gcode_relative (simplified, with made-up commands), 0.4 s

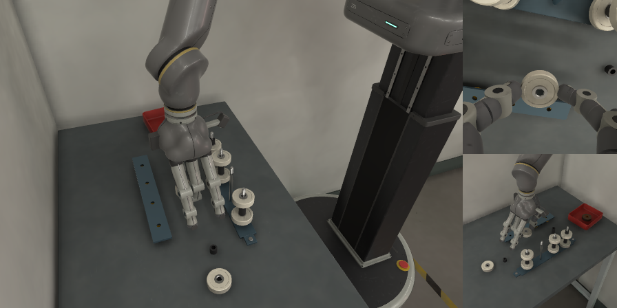R 611 98 91, 1 0 -100, -14 99 0, 41, tips 0 -33 175, 30 103 173, 0 31 177, -30 103 173. Base. Camera 725 641 629, -29 -72 -63, -94 35 2

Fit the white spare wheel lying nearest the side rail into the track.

G91 G1 X-29.8 Y0.4 Z64.5 A0.0 B0.2 C23.4 S25.8
M100 (index) 0.0 -2.2 0.7
M100 (ring) 0.0 -4.7 1.9
